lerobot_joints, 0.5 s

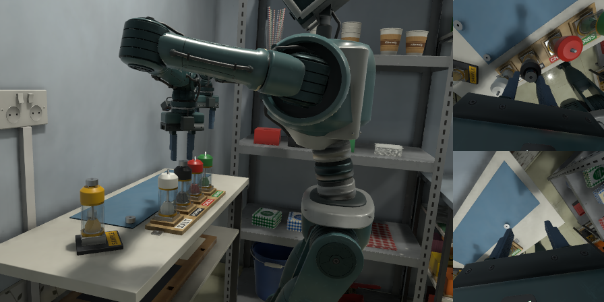R joints 98 64 -95 93 -86 92 -121, 474 -367 207, 0 0 -100, -49 -87 0, 65. L joints 101 26 -103 113 -85 79 -140, 380 57 170, 0 0 -100, -71 -71 0, 36. Torso joints 461. Base. Camera -21 978 369, 28 -94 -18, -96 -29 5
{"right_j1.pos": 97.9, "right_j2.pos": 63.7, "right_j3.pos": -95.3, "right_j4.pos": 93.4, "right_j5.pos": -86.1, "right_j6.pos": 91.7, "right_j7.pos": -121.0, "right_grip.pos": 59, "left_j1.pos": 100.7, "left_j2.pos": 26.3, "left_j3.pos": -103.1, "left_j4.pos": 112.7, "left_j5.pos": -84.5, "left_j6.pos": 78.6, "left_j7.pos": -140.2, "left_grip.pos": 33, "t1.pos": 461.1, "forward.pos": 0.0, "left.pos": 0.0, "turn_left.pos": 0.0}

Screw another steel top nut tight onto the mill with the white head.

{"right_j1.pos": 97.8, "right_j2.pos": 63.7, "right_j3.pos": -95.3, "right_j4.pos": 93.4, "right_j5.pos": -86.1, "right_j6.pos": 91.6, "right_j7.pos": -121.0, "right_grip.pos": 59, "left_j1.pos": 100.5, "left_j2.pos": 34.2, "left_j3.pos": -106.8, "left_j4.pos": 109.1, "left_j5.pos": -85.5, "left_j6.pos": 77.0, "left_j7.pos": -112.6, "left_grip.pos": 33, "t1.pos": 461.6, "forward.pos": -0.1, "left.pos": 0.0, "turn_left.pos": 0.0}
